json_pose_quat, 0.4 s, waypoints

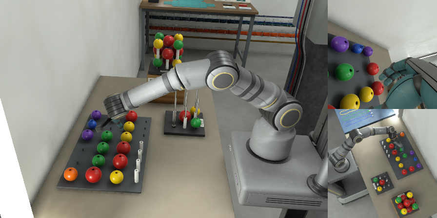R 586 -78 128, -20 -34 -92, 52 -83 19, 53, tips 12 7 105, 18 72 105, 3 72 105. Base. Camera 396 811 747, 3 -85 -53, -100 -6 4
{"arm": {"position": [0.586, -0.078, 0.128], "rotation": [0.141, 0.946, 0.255, -0.142], "gripper": 0.053, "thumb": [0.012, 0.007, 0.105], "index": [0.018, 0.072, 0.105], "middle": [0.003, 0.072, 0.105]}, "base": [0.000, 0.000, 0.000]}

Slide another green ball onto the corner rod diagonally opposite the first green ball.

{"arm": {"position": [0.642, -0.045, 0.074], "rotation": [0.182, 0.918, 0.321, -0.144], "thumb": [0.012, 0.006, 0.104], "middle": [0.004, 0.072, 0.105]}}
